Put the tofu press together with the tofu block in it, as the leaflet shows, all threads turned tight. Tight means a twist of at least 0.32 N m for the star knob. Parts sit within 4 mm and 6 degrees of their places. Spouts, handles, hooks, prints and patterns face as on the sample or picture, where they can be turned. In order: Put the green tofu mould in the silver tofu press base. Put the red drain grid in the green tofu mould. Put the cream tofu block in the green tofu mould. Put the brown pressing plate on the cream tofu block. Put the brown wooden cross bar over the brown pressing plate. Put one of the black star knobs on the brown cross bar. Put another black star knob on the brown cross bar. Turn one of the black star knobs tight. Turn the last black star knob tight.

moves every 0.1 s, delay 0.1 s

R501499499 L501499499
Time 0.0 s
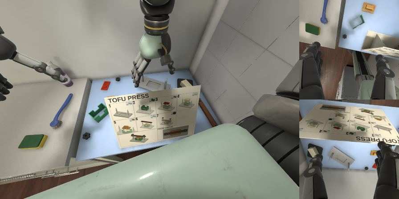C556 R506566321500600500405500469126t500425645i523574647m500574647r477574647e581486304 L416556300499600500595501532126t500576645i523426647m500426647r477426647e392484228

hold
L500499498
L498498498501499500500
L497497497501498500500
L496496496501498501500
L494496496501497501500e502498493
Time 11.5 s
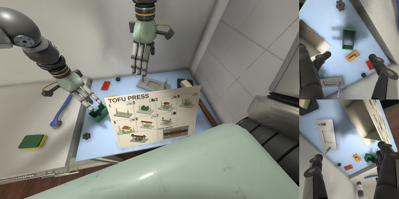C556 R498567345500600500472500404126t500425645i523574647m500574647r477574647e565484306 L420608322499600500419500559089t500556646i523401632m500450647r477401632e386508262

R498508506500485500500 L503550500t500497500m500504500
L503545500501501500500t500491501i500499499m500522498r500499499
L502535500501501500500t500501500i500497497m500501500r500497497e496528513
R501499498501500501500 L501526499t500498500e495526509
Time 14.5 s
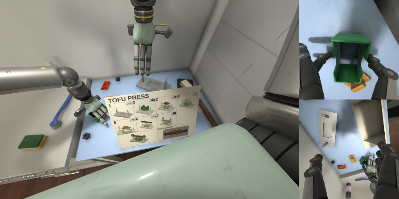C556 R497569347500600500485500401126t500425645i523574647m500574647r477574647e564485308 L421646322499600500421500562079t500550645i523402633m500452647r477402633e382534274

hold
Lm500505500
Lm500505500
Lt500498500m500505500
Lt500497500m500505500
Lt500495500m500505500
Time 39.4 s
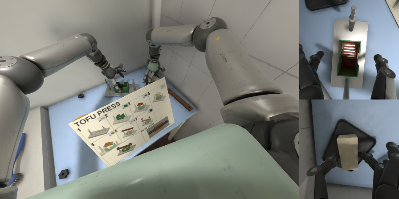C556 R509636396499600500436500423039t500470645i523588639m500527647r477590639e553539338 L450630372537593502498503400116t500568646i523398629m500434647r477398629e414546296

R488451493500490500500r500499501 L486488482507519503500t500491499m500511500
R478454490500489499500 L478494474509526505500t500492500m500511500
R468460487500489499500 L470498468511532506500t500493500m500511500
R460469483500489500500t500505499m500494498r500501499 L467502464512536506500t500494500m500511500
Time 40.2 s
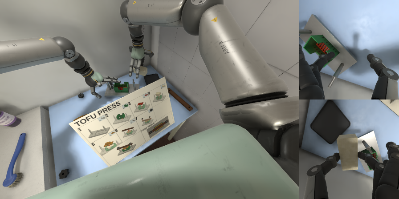C556 R483609386500600500463500407039t500470645i523588639m500527646r477591638e538524333 L429628350524597501421520442076t500553645i523398629m500459647r477398629e392532281

R451489479500489500500 L468504464508539507500t500491500m500510500e479494478
R450491479500489500500 L467504463507540507500t500491500m500505500e476503476
R454500481500489500500e454508477 L467504464506539506500t500491500m500504500e476508476
R460511483500489501500 L467505464505540507500t500491500e478507475
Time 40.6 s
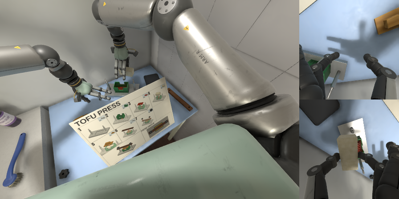C556 R459606377500600500482500402038t500470645i523588639m500527646r477589639e513525322 L412631332514599501401514505056t500543645i523398629m500469647r477398629e379529267

R472523487500490501500 L468505465504540507500t500490500e480505474
R485533491500491500500 L470505465503540507500t500499500m500502500e483505475
R495532496500493500500 L472506468502538507500t500497499i500503503m500507499r500503503e483509475
R499525498500495501500 L474508471501534506500t500498499i500499500m500501500r500500499
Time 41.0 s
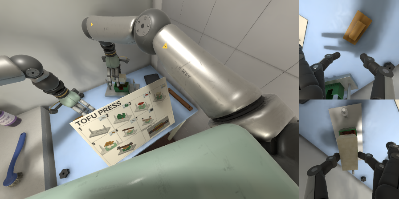C556 R449618374501600499496499400038t500470645i523588639m500527646r477589639e505534320 L398634318504600501420503560047t500537645i523398629m500472647r477398629e370531254

R501514499501497501500 L481510478500527505500t500495499m500499500
R503505498 L489511486500519503500t500495500i500499499r500499499
L496508493500512502500t500498500i500501500m500503499r500498499e498509500
Lt500498500i500503502m500505499r500501500
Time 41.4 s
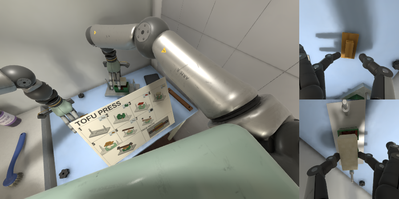C556 R449622374500600500498500400038t500470645i523588639m500527646r477589639e505535321 L392638311500600500442500582042t500532645i523399631m500472646r477400631e367534250

Lt500498500i500499499m500499500r500498498
L501499499i500496496
Li500493494
Li500496496
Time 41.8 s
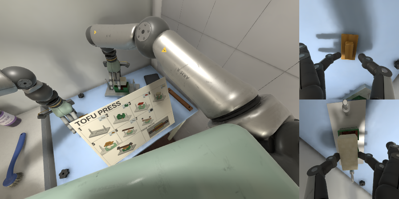C556 R449622374500600500498500400038t500470645i523588639m500527646r477589639e505535321 L392638311499600500443500582040t500531645i523402633m500473646r477398630e367534250

L502499499i500496496
R504499498 L503499500i500498498
R505498498 L503499501i500499499
hold
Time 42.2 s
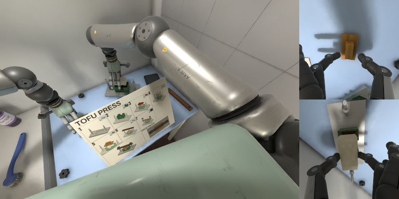C556 R450622374500600500498500400038t500470645i523588639m500527646r477589639e506535321 L392638311499600500443500582041t500530645i523397629m500472646r477398629e367534250

hold
hold
R502504497500499499500 L502506498
R503509497499499499500 L502513498
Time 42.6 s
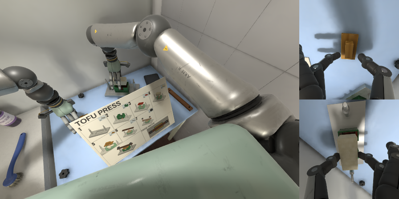C556 R450622374500600500498500400038t500470645i523588639m500527646r477589639e506534321 L392639312499600500443500582041t500530645i523398629m500472646r477398629e367534250

R503511497 L501515499
R503512498500500500500 L501513500
R503517498 L502511500e499511503
R503520498 L502508499e498513501
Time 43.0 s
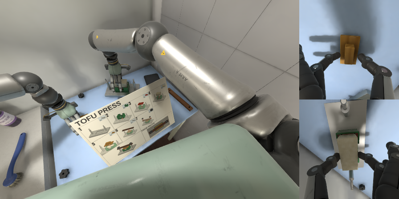C556 R450628373501600499499499400038t500470645i523588639m500527646r477589639e505538321 L392645311499600500443500582041t500530645i523398629m500472646r477398629e368537252

R502520498 L501504499
R502518498 L501501499
R502514498
R503509499
